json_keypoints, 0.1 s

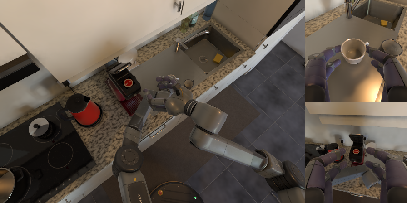R 664 308 1427, 52 74 -44, 82 -57 1, 55, tips 22 -37 176, 22 37 176, -22 37 176, -22 -37 176. L 936 217 1028, 77 -17 -61, -21 -98 0, 61, tips 22 32 180, 22 -48 179, -22 -56 176, -22 56 176. Camera 343 283 2047, 39 4 -92, 13 -99 2
{"right": {"points": [602.2, 219.4, 1479.1, 633.3, 329.2, 1426.4, 694.7, 286.4, 1426.8], "thumb": [22.1, -37.1, 175.8], "index": [22.1, 36.9, 175.9], "middle": [-22.1, 36.9, 175.9], "ring": [-22.1, -36.9, 175.9]}, "left": {"points": [843.3, 237.6, 1101.0, 927.6, 177.9, 1027.8, 944.9, 256.5, 1027.9], "thumb": [22.1, 31.7, 180.0], "index": [22.1, -48.1, 179.2], "middle": [-22.1, -56.3, 175.8], "ring": [-22.1, 56.5, 175.8]}}

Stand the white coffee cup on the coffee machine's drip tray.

{"right": {"points": [601.7, 218.8, 1479.4, 632.9, 328.6, 1426.6, 694.3, 285.8, 1427.1], "thumb": [22.1, -36.6, 175.9], "index": [22.1, 37.2, 175.9], "middle": [-22.1, 37.2, 175.9], "ring": [-22.1, -37.1, 175.9]}, "left": {"points": [840.7, 239.1, 1115.0, 926.5, 186.8, 1041.5, 940.5, 251.3, 1041.7], "thumb": [22.1, 25.0, 178.8], "index": [22.1, -37.8, 178.2], "middle": [-22.1, -56.9, 175.8], "ring": [-22.1, 56.8, 175.8]}}
